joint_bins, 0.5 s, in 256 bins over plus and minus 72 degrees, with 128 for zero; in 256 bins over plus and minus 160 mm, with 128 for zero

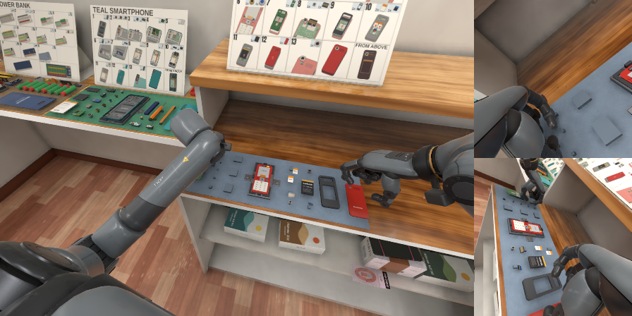R joints 30 57 -23 130 71 -76 5, 505 -124 108, 0 0 -100, 59 81 0, 25, tips 17 18 107, 27 75 109, 6 44 75, -13 40 66. L joints 8 32 -11 122 17 -90 34, 538 279 17, -3 -1 -100, -99 -15 3, 1, tips 17 -34 107, 25 -58 109, 6 -44 75, -13 -41 66. Torso joints 531. Base. Camera 125 31 506, 65 27 -71, 39 -92 0

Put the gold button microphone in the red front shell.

128 128 128 128 128 128 128 68 128 128 128 128 128 128 128 128 128 128 128 128 123 128 129 131 125 132 128 2 128 128 128 128 128 128 128 128 128 128 128 128 128 128 128 128
